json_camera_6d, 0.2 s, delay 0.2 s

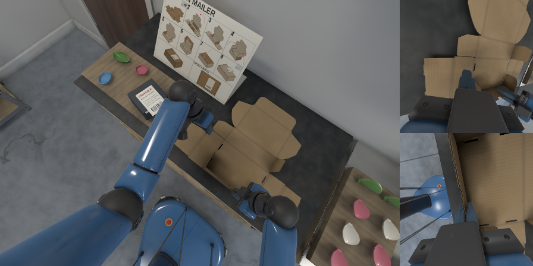R 135 220 653, -28 13 95, 60 -75 28, 7. L 35 -11 676, 37 42 83, 72 43 -54, 0. Base. Camera 726, 5 -32 -95
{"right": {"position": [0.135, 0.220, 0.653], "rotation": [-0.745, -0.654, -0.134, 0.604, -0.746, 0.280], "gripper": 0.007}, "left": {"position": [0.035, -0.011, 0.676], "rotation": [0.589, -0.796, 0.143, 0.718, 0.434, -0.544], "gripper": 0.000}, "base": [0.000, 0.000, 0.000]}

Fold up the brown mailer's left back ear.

{"right": {"position": [0.138, 0.221, 0.649], "rotation": [-0.721, -0.666, -0.193, 0.608, -0.741, 0.286], "gripper": 0.001}, "left": {"position": [0.040, -0.061, 0.731], "rotation": [0.586, -0.799, 0.136, 0.711, 0.427, -0.558], "gripper": 0.000}, "base": [0.000, 0.000, 0.000]}
